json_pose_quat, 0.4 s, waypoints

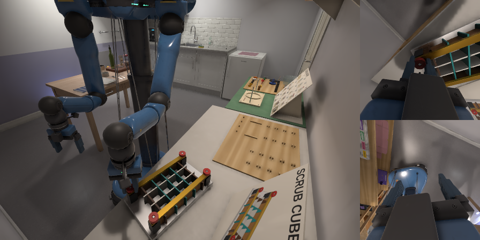R 396 -237 880, 0 0 -100, 0 -100 0, 94. L 603 101 902, 0 0 -100, -16 99 0, 28. Base. Camera 959 274 1400, -85 -1 -53, -2 100 1
{"right": {"position": [0.396, -0.237, 0.880], "rotation": [0.000, 1.000, 0.000, 0.002], "gripper": 0.094}, "left": {"position": [0.603, 0.101, 0.902], "rotation": [0.001, -0.079, 0.997, 0.001], "gripper": 0.028}, "base": [0.000, 0.000, 0.000]}

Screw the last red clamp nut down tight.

{"left": {"rotation": [0.001, -0.018, 1.000, 0.000], "gripper": 0.043}}
